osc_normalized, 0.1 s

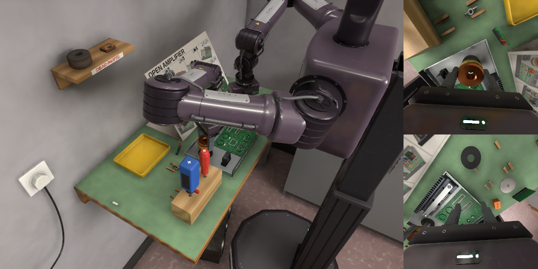R 356 -120 92, 0 0 -100, -65 -76 0, 47. L 397 94 67, 0 0 -100, 86 -51 0, 58. Base. Camera 33 731 804, 37 -62 -69, -86 -51 -1

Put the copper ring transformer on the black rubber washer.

[0.000, 0.000, 0.000, 0.000, 0.000, 0.000, 0.15, -0.001, 0.002, -0.013, 0.000, 0.000, 0.000, 0.12, 0.000, 0.000, 0.000]
